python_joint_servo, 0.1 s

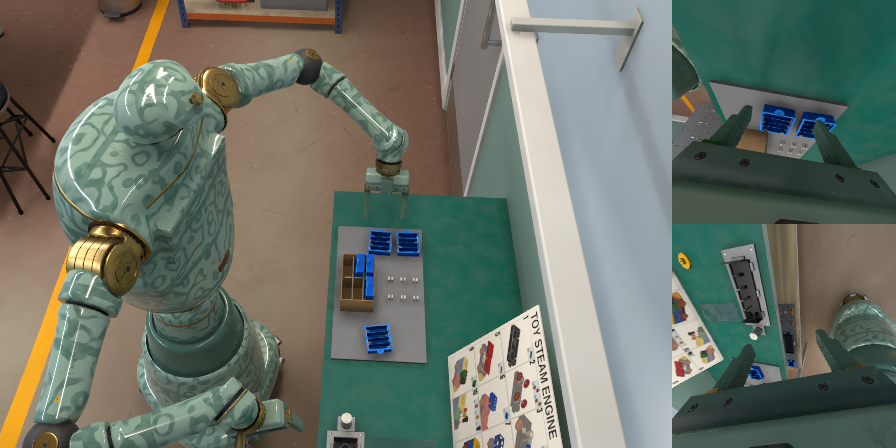R joints 20 75 -25 123 96 -82 -51, 405 -341 961, 27 21 -94, -88 -34 -33, 85. L joints 57 64 -74 88 117 -66 -48, 461 334 864, 10 -44 -90, 98 19 1, 85. Torso joints 370. Base. Camera 641 -751 2234, -17 59 -79, 96 29 1
right.servo_j([0.351, 1.312, -0.438, 2.142, 1.679, -1.430, -0.884])
right.gripper.move(0.085)
left.servo_j([0.990, 1.122, -1.293, 1.543, 2.043, -1.152, -0.836])
left.gripper.move(0.085)
torso.move(0.370)
base.move(0.000, 0.000, 0.000)

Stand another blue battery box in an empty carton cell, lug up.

left.servo_j([0.987, 1.121, -1.294, 1.546, 2.039, -1.148, -0.834])
left.gripper.move(0.045)
